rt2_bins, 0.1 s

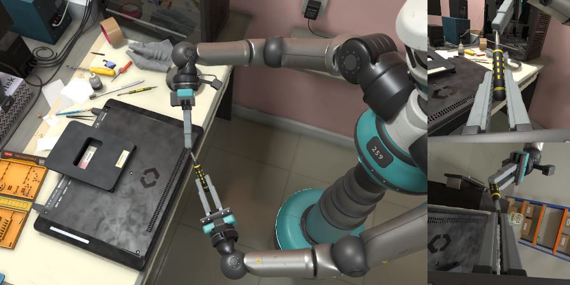R 428 -268 233, 34 80 -50, 23 44 87, 3. L 429 -177 170, -10 -99 -4, -98 9 20, 15. Camera 560 174 1102, -20 -42 -88, -90 43 -1

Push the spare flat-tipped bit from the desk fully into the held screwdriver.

0 128 129 128 128 128 128 254 128 128 128 128 128 128 255
